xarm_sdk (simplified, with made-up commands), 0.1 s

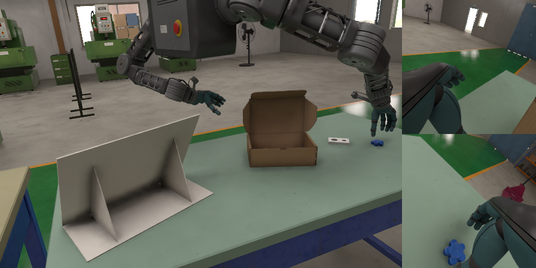R 674 -295 62, 0 0 -100, 100 8 0, 74, tips 16 2 124, 21 91 125, 4 93 125, -12 94 122. L 165 94 186, 61 -48 -63, -68 -73 -9, 96, tips 15 25 115, 21 -119 116, 4 -119 117, -13 -120 114. Base. Camera -525 -903 521, 47 81 -35, 85 -52 -7
right.set_servo_cartesian([673.9, -295.1, 61.8, -179.7, 0.0, 94.7])
right.set_gripper_position(659)
right.move_thumb(15.5, 2.4, 124.0)
right.move_index(21.4, 90.6, 125.0)
right.move_middle(3.9, 92.9, 125.2)
right.move_ring(-12.5, 93.5, 121.5)
left.set_servo_cartesian([164.6, 93.7, 186.3, -171.8, -50.3, -49.2])
left.set_gripper_position(850)
left.move_thumb(15.1, 24.9, 115.1)
left.move_index(21.2, -119.0, 116.3)
left.move_middle(3.6, -119.1, 117.4)
left.move_ring(-12.7, -120.1, 114.0)
base.move(0.0, 0.0, 0.0)

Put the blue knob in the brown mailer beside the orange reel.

right.set_servo_cartesian([672.9, -292.1, 31.8, -179.7, 0.0, 94.7])
right.set_gripper_position(591)
right.move_thumb(14.5, 6.3, 124.0)
right.move_index(21.4, 87.4, 125.0)
right.move_middle(3.9, 87.9, 125.2)
right.move_ring(-12.5, 88.5, 121.5)
left.set_servo_cartesian([164.6, 94.1, 186.4, -171.8, -50.3, -49.3])
left.move_thumb(15.0, 25.1, 115.0)
left.move_index(21.1, -119.2, 116.3)
left.move_middle(3.5, -119.2, 117.3)
left.move_ring(-12.6, -120.2, 113.9)
base.move(0.1, -0.1, 0.0)
